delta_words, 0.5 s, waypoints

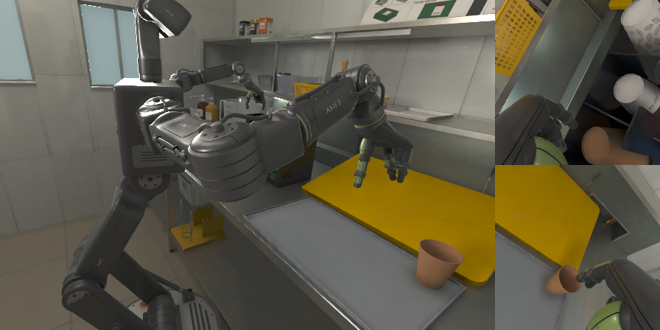R 303 220 530, 7 99 -16, 92 0 40, 96, tips 15 -12 123, 24 105 124, 6 107 125, -10 40 66, -21 39 59. L 57 215 1453, -1 98 18, -99 1 -11, 49, tips 15 -3 124, 15 -90 126, 6 -43 74, -10 -41 66, -21 -39 59. Base. Camera 512, 2 36 93, 100 -6 0

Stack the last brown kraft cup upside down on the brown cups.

R left 1 up 1 tipaway 0t500500500i500499500m500500500r500500500l499500499 L left 135 up 9 near 85 ccw 8 open 1t500500500i500499500m500500499r500500500l500500500 B500500500
